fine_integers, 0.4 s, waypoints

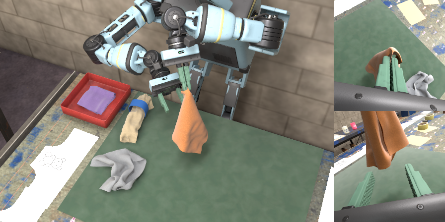R 539 57 1069, 67 72 -22, 73 -68 -2, 55. L 595 125 1249, 50 44 -74, 64 -77 -2, 2. Base. Camera 1406 489 2158, -58 -31 -75, -44 90 -3
53948,5708,106942,-19477,-8285,-15537,5495,59473,12537,124936,-25524,-9187,-9700,223,0,0,0

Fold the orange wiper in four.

53747,7716,107275,-20296,-6798,-16660,5042,59423,12625,124966,-25513,-9201,-9702,0,-1,16,1
